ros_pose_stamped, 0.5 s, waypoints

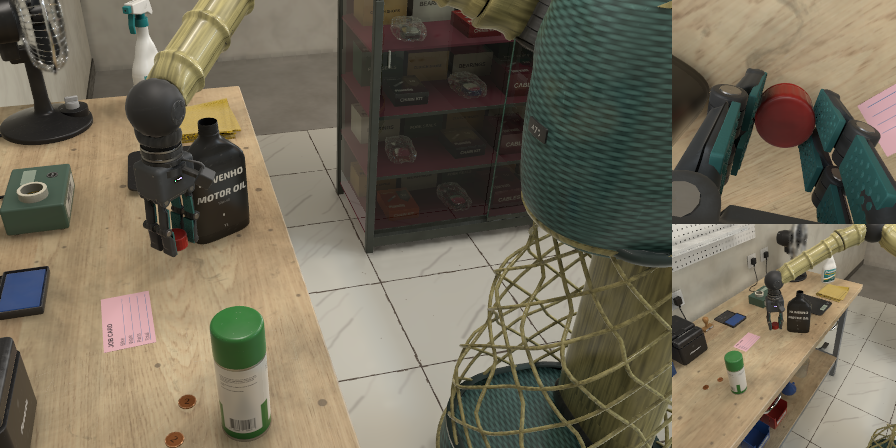R 843 -10 67, 1 0 -100, 74 67 1, 37. Camera 808 961 716, -20 -81 -56, -97 24 1
pose: {position: {x: 0.8427, y: -0.0098, z: 0.0666}, orientation: {x: 0.404, y: 0.915, z: 0.004, w: 0.003}}
gripper: {position: 0.0370}

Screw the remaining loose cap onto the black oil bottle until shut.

pose: {position: {x: 0.8275, y: -0.0320, z: 0.2234}, orientation: {x: 0.136, y: 0.991, z: 0.004, w: 0.004}}
gripper: {position: 0.0293}
